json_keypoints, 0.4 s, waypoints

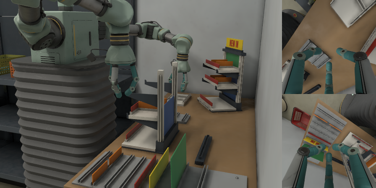R 405 -271 1029, 3 -1 -100, -1 100 -1, 21, tips 0 -19 147, 16 10 146, -16 9 146. L 438 396 897, -6 0 -100, 25 97 -2, 46, tips 0 31 147, 27 -15 146, -27 -15 147. Base. Camera 784 -1091 1260, -34 90 -25, 93 36 0
{"right": {"points": [401.4, -269.3, 1149.3, 404.8, -291.7, 1029.7, 404.3, -250.4, 1029.1], "thumb": [0.0, -19.1, 146.7], "index": [16.2, 9.5, 146.2], "middle": [-15.6, 9.0, 146.1]}, "left": {"points": [445.3, 396.2, 1016.4, 445.8, 427.8, 896.1, 429.6, 364.2, 897.2], "thumb": [0.0, 31.1, 146.7], "index": [26.7, -15.5, 146.4], "middle": [-26.6, -15.0, 146.8]}, "base": [0.0, 0.0, 0.000]}

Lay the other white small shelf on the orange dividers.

{"right": {"points": [402.2, -315.1, 1148.9, 405.4, -338.5, 1029.4, 405.0, -296.9, 1028.5], "thumb": [0.0, -19.0, 146.7], "index": [16.3, 10.2, 145.7], "middle": [-15.2, 9.3, 146.1]}, "left": {"points": [449.2, 438.7, 1004.3, 436.1, 471.6, 885.0, 442.9, 406.0, 884.4], "thumb": [0.0, 31.2, 146.6], "index": [26.7, -15.0, 146.3], "middle": [-27.2, -15.6, 146.0]}}
